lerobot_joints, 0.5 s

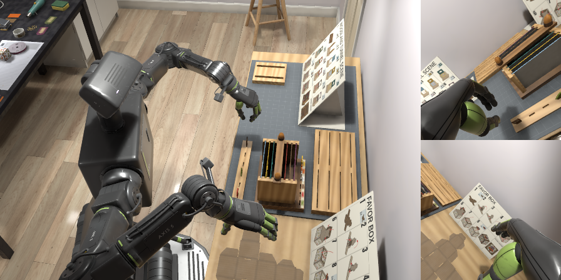R joints 15 114 13 122 104 -70 37, 372 -342 384, 0 0 -100, 100 0 0, 96, tips 15 -12 123, 21 106 124, 4 106 125, -13 107 122, -28 104 102. L joints 57 67 -52 126 61 -74 39, 445 248 187, 0 0 -100, -97 26 0, 16, tips 15 -31 125, 23 -62 125, 7 -62 126, -10 -40 66, -21 -39 59. Torso joints 463. Base. Camera 308 -893 1332, -1 67 -74, 100 -7 -7
{"right_j1.pos": 15.4, "right_j2.pos": 113.9, "right_j3.pos": 12.9, "right_j4.pos": 121.8, "right_j5.pos": 104.4, "right_j6.pos": -69.9, "right_j7.pos": 36.5, "right_grip.pos": 100, "right_thumb_x.pos": 14.9, "right_thumb_y.pos": -12.1, "right_thumb_z.pos": 123.1, "right_index_x.pos": 21.1, "right_index_y.pos": 105.6, "right_index_z.pos": 124.2, "right_middle_x.pos": 3.9, "right_middle_y.pos": 106.3, "right_middle_z.pos": 125.3, "right_ring_x.pos": -12.5, "right_ring_y.pos": 106.7, "right_ring_z.pos": 121.6, "right_little_x.pos": -28.2, "right_little_y.pos": 104.4, "right_little_z.pos": 102.2, "left_j1.pos": 57.4, "left_j2.pos": 67.3, "left_j3.pos": -51.8, "left_j4.pos": 125.5, "left_j5.pos": 61.4, "left_j6.pos": -74.1, "left_j7.pos": 39.0, "left_grip.pos": 16, "left_thumb_x.pos": 14.9, "left_thumb_y.pos": -31.2, "left_thumb_z.pos": 124.6, "left_index_x.pos": 23.2, "left_index_y.pos": -61.9, "left_index_z.pos": 125.3, "left_middle_x.pos": 6.7, "left_middle_y.pos": -62.0, "left_middle_z.pos": 125.6, "left_ring_x.pos": -10.1, "left_ring_y.pos": -40.2, "left_ring_z.pos": 65.6, "left_little_x.pos": -21.5, "left_little_y.pos": -38.8, "left_little_z.pos": 59.4, "t1.pos": 463.3, "forward.pos": 0.0, "left.pos": 0.0, "turn_left.pos": 0.0}

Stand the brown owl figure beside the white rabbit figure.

{"right_j1.pos": 15.4, "right_j2.pos": 114.0, "right_j3.pos": 12.9, "right_j4.pos": 121.9, "right_j5.pos": 104.3, "right_j6.pos": -69.9, "right_j7.pos": 36.5, "right_grip.pos": 100, "right_thumb_x.pos": 14.9, "right_thumb_y.pos": -12.0, "right_thumb_z.pos": 123.1, "right_index_x.pos": 21.1, "right_index_y.pos": 105.6, "right_index_z.pos": 124.3, "right_middle_x.pos": 3.9, "right_middle_y.pos": 106.3, "right_middle_z.pos": 125.3, "right_ring_x.pos": -12.6, "right_ring_y.pos": 106.7, "right_ring_z.pos": 121.6, "right_little_x.pos": -28.2, "right_little_y.pos": 104.3, "right_little_z.pos": 102.2, "left_j1.pos": 46.2, "left_j2.pos": 68.1, "left_j3.pos": -56.2, "left_j4.pos": 124.2, "left_j5.pos": 49.5, "left_j6.pos": -63.0, "left_j7.pos": 41.5, "left_grip.pos": 16, "left_thumb_x.pos": 15.1, "left_thumb_y.pos": -31.2, "left_thumb_z.pos": 124.6, "left_index_x.pos": 23.2, "left_index_y.pos": -61.9, "left_index_z.pos": 125.3, "left_middle_x.pos": 6.7, "left_middle_y.pos": -62.1, "left_middle_z.pos": 125.6, "left_ring_x.pos": -10.2, "left_ring_y.pos": -40.2, "left_ring_z.pos": 65.5, "left_little_x.pos": -21.2, "left_little_y.pos": -38.9, "left_little_z.pos": 59.4, "t1.pos": 463.3, "forward.pos": 0.0, "left.pos": 0.0, "turn_left.pos": 0.0}
